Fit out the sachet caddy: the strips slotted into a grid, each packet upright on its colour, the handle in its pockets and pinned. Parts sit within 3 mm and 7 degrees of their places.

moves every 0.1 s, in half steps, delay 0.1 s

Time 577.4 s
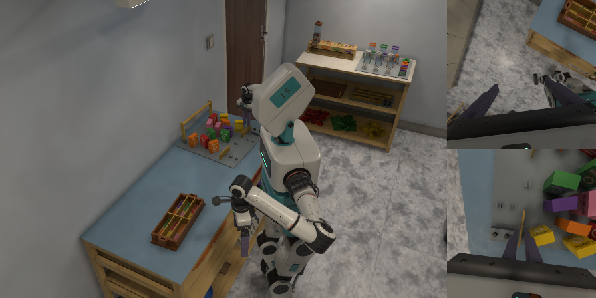C538 R534852763500600500416500554018e583761710 L511779468500600500486500599128e573745443

hold
hold
hold
R500510500
R500522500500500500497
R500532500
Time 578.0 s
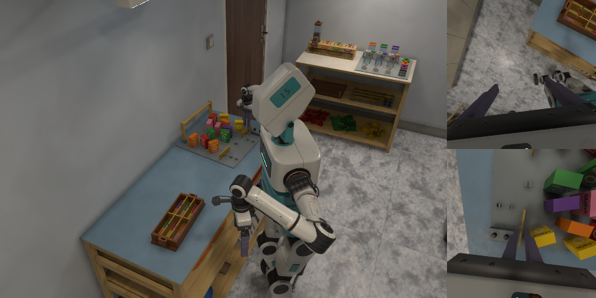C538 R534854763500600500416500554018e582762711 L511778468500600500486500599128e573745443

R502538499
R500534500500500500497
R500524500
R500512500
hold
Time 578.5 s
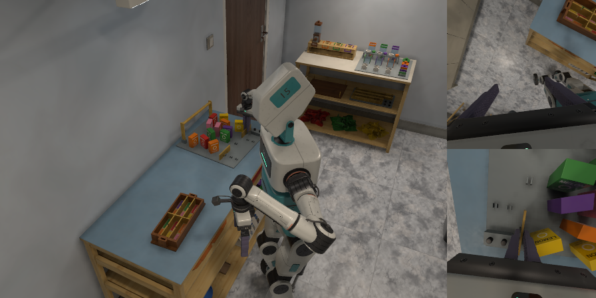C538 R534862763500600500416500554012e579764712 L511778469500600500486500599128e573745443

hold
R500500500500500500497
hold
R500500500500500500497
hold
